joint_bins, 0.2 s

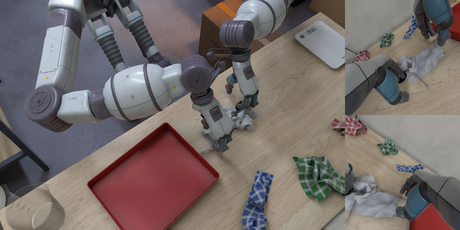R joints 115 40 -68 107 58 -93 60, 789 -109 916, -11 0 -99, 99 -2 -11, 45, tips 22 25 153, 30 90 154, 6 92 154. L joints 116 40 -73 116 60 -95 73, 712 68 881, -16 -1 -99, -99 -4 16, 46, tips 21 -25 153, 30 -91 154, 6 -91 154. Torso joints 279. Base. Camera 1069 -467 1790, -41 29 -87, 58 82 0

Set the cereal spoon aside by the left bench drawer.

127 133 127 131 119 135 130 71 128 139 127 128 122 127 128 126 128 128 128 128 128 128 128 128 100 128 128 128 128 128 128 128 128 128 128 128 128 128
